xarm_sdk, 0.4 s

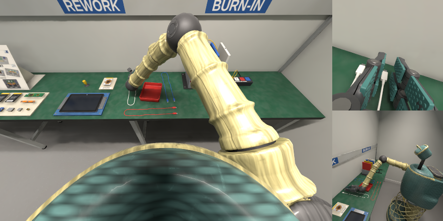R 922 244 35, 96 7 -28, 7 -100 0, 19. Base. Camera 123 0 608, 58 0 -81, 0 -100 0
arm.set_servo_cartesian([922.1, 243.5, 34.9, 179.8, -73.7, 4.3])
arm.set_gripper_position(142)
base.move(0.0, 0.0, 0.0)

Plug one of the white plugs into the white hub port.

arm.set_servo_cartesian([921.8, 243.4, 31.0, 179.7, -73.7, 4.4])
